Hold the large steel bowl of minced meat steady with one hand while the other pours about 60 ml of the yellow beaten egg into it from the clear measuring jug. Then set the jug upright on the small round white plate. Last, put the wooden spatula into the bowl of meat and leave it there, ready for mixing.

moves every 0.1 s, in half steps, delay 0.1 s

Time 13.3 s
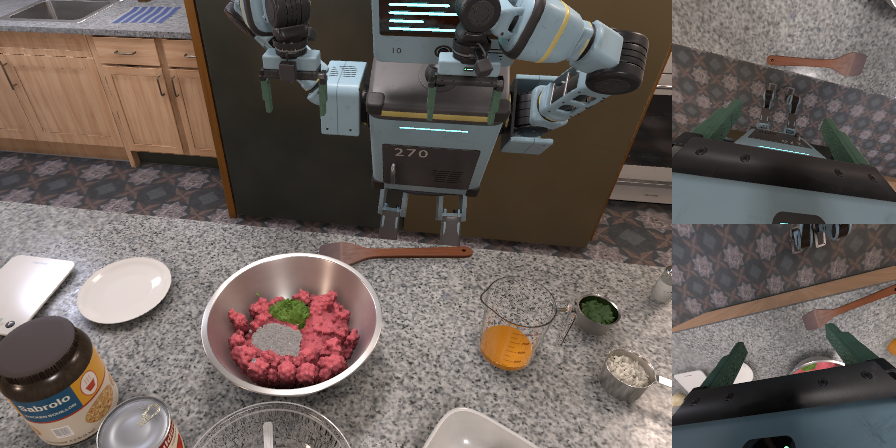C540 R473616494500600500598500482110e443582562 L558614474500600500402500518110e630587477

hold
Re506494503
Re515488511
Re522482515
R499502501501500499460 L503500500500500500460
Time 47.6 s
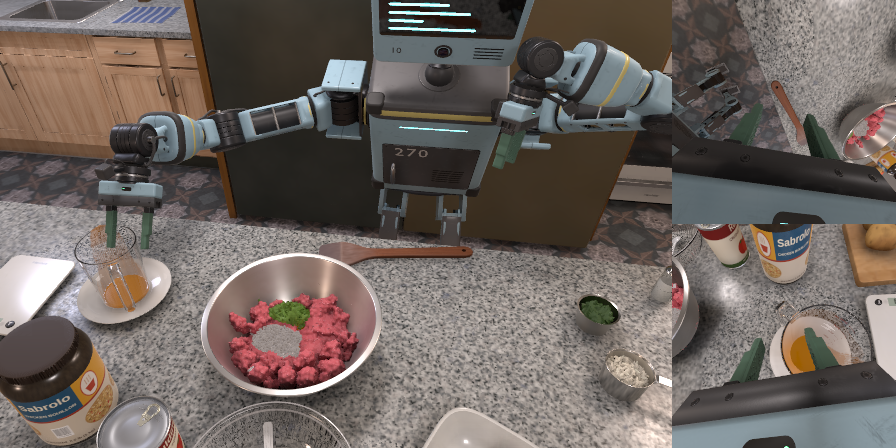C540 R389654431494576435400493500056e421646530 L582636465482596479438473427058e665609474

R584490518511474506500
R600510520512468508500
R604516522514468506500
R607518522514468506500
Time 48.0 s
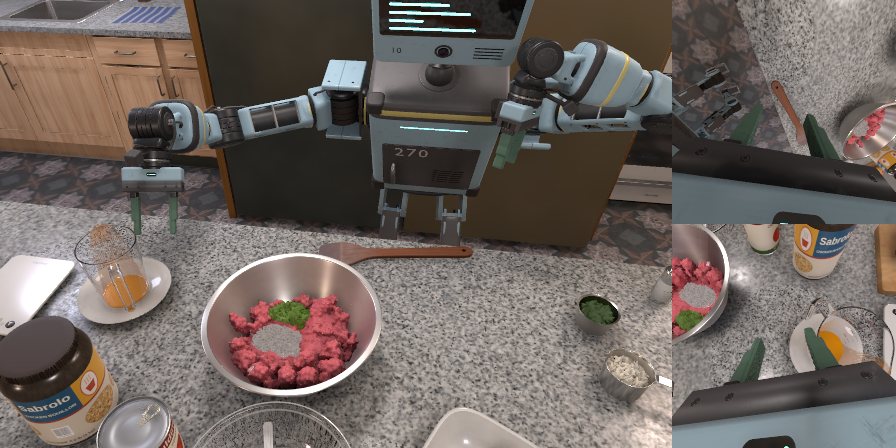C540 R408652435503581441403488480056e420647533 L582636465482596479438473427058e665609474

R607518522514466506500
R605518520515466508500
R605518520514466509500
R605518523514468509500
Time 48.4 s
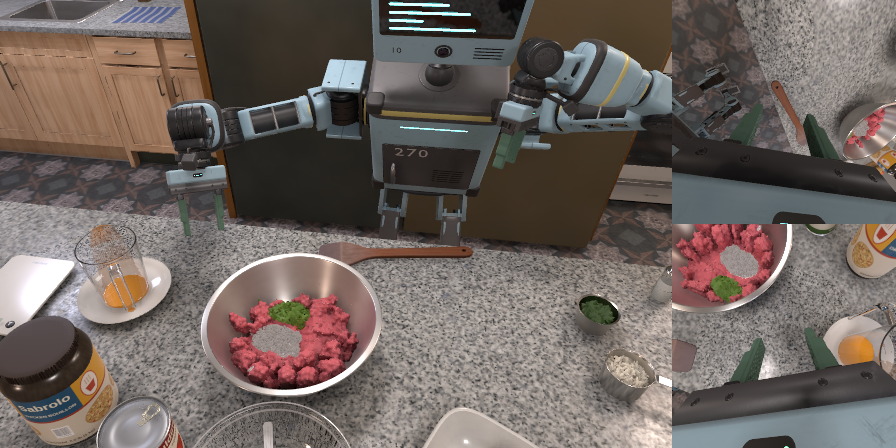C540 R431656439511587451412486455056e420648531 L582636465482596479438473427058e665609474

R604518524515468508500
R605518523515468508500
R604518522514468509500
R602520523514468509500
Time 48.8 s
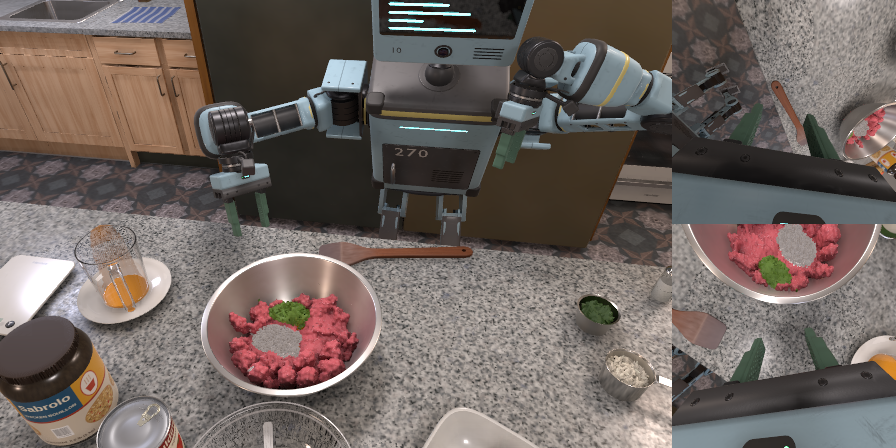C540 R454660444514592464426486434056e423649524 L582636465482596479438473427058e665609474

R601520524514468509500
R598518524512470510500e525488456
R598520524512470510500e525476459
R599520526514468512500e529468455
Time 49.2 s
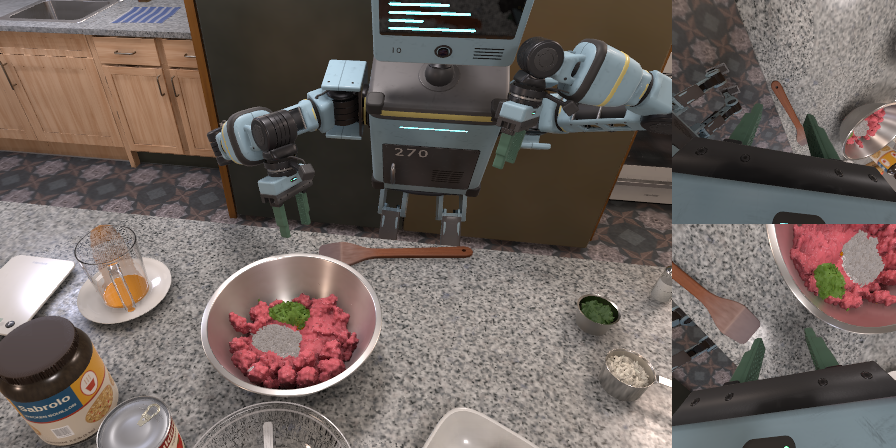C540 R477664449514596476445488417056e429647515 L582636465482596479438473427058e665609474

R598522524514470512500e536474448
R598522524514470512500e542474445
R597522526512470513500e546466447
R594522525511472515500e558462445 L500500500
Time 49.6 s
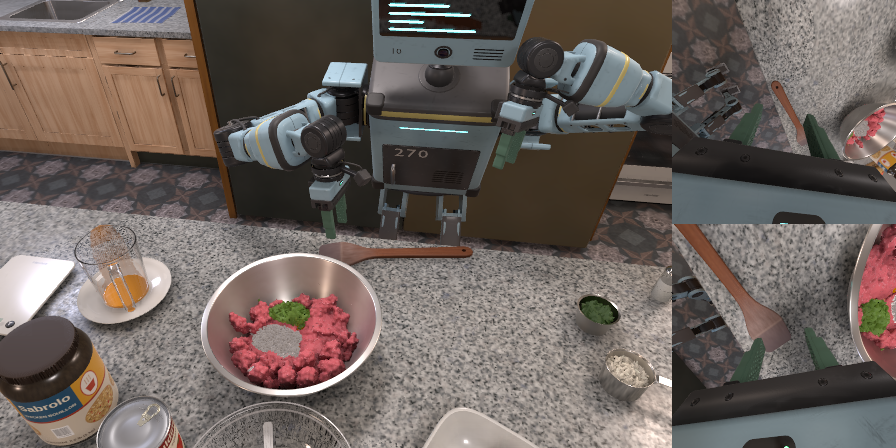C540 R499669455508599489468492406056e438640503 L582636465482596479438473427058e665610474

R594524525511472515500e563466445
R592528524511472515500e570466447
R587528524509474516500e577472448
R573522520506478516500e571468459
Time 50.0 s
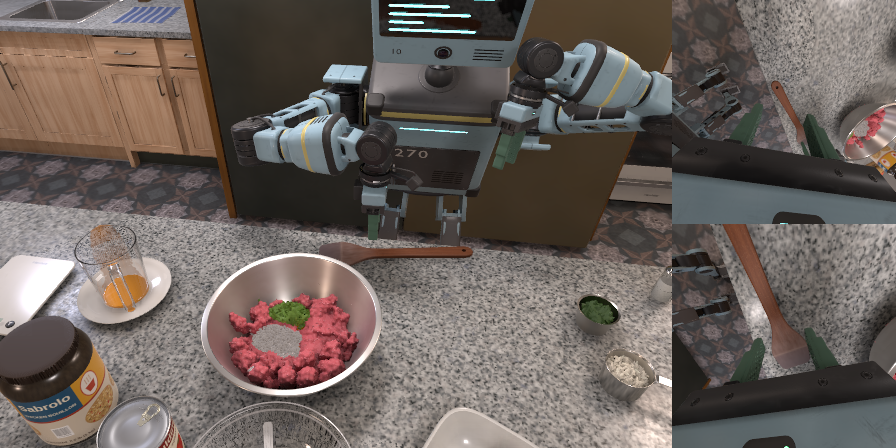C540 R519675460497600498489498401056e454633491 L582636465482596479438473427058e665610474

R550520516505484512500e552474474
R529512508503492506500
R511506503
R503500500500498500500
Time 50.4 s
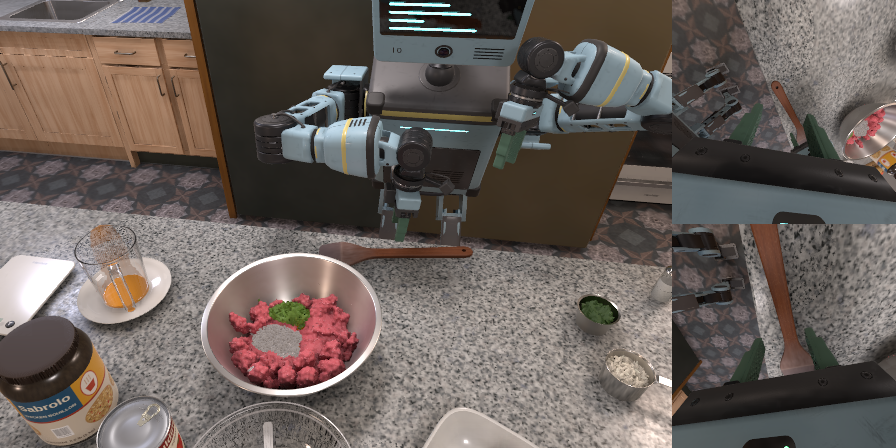C540 R529678463489599500499500400056e462630487 L582636465482596479438473427058e665610474

hold
R500500500
R499508499
R500522497
